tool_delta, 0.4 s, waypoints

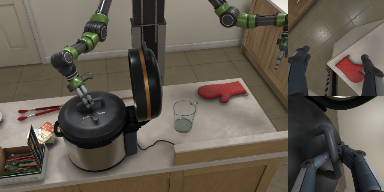R -259 859 949, 55 46 -70, 4 -85 -53, 0, tips 0 -11 143, 12 2 143, -12 0 144. L 769 934 1380, 6 100 -4, -59 0 -81, 126, tips 0 75 145, 12 -74 147, -12 -74 147. Camera 1179, -1 65 76, 100 2 0

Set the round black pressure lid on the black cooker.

R502501478515498505578t500455501i500544504m500546503 L500500500500500500500
